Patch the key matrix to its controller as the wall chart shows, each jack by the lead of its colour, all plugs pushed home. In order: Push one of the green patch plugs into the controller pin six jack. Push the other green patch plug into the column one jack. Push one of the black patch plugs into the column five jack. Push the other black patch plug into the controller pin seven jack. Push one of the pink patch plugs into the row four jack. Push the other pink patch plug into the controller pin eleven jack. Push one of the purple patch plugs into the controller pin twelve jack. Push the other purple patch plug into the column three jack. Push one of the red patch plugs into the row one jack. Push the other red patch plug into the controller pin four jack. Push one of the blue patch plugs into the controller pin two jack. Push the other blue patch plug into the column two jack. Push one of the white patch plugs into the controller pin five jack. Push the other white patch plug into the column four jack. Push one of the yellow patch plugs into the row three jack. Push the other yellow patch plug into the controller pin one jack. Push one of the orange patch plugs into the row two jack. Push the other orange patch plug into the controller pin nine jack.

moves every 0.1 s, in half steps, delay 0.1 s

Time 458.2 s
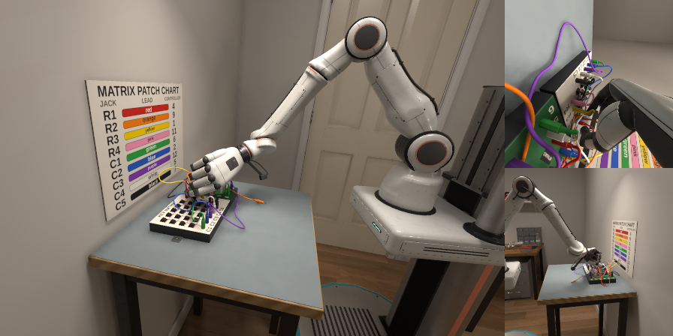C520 R458583425417554516481500402032t518528675i522603676m509561604r486557592l470555583e578464430

R503468494489500485500i499506501
R497478495486498478500t501499500r500500501
R494484494484498475500
R494488494480498472500
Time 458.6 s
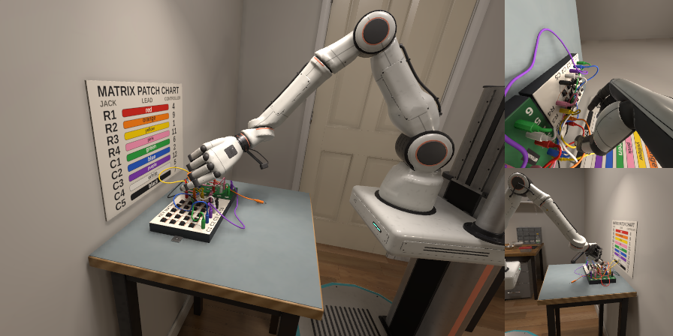C520 R458578423426567509481493402046t521520677i521613678m509562605r486557594l469555584e580462429

R493488492480496472500
R493488492480496472500
R493488492480496472500
R493490492480494472500
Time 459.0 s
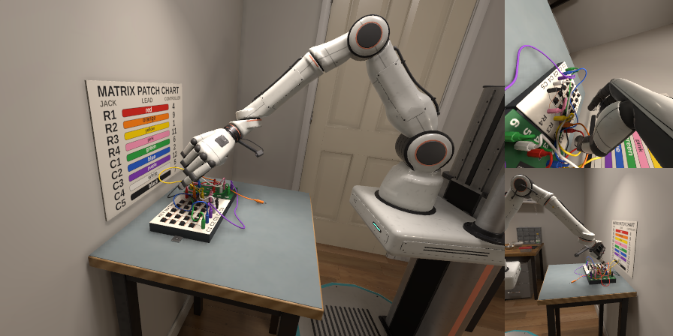C520 R457576421440580498481483403046t521520677i521613678m509562605r486557594l469555584e575466432

R493490492480494472500
R494492494482494476500
R495494496488496482500
R498496497491498489500
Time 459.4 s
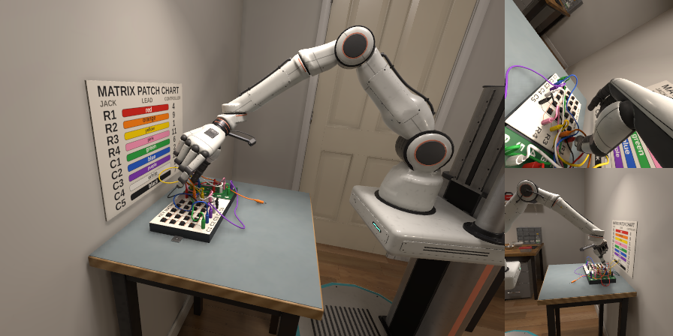C520 R457575419459590483481474405046t521520677i521613678m509562605r486557594l469555584e569472434

R501496497494498494500
hold
hold
R504498503506500499500
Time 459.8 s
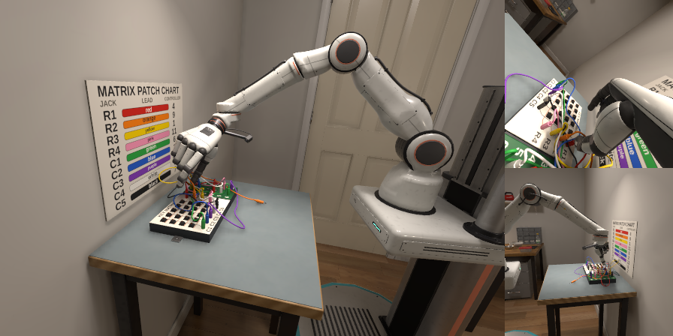C520 R457575418462590481482472406046t521520677i521613678m509562605r486557594l469555584e568474435

R507498508511500496500
R510494513518500492500
R511494519528498489500
R513496520532498487500
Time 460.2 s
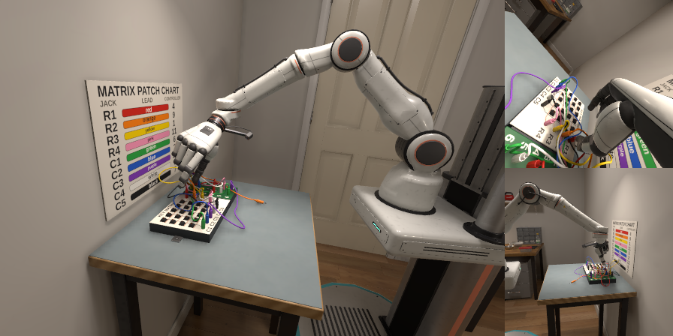C520 R458575421466594491481484403046t521520677i521613678m509562605r486557594l469555584e569471433

R513496520532500487500
R513496520532500487500
R513498520532500487500
R511506516529502491500
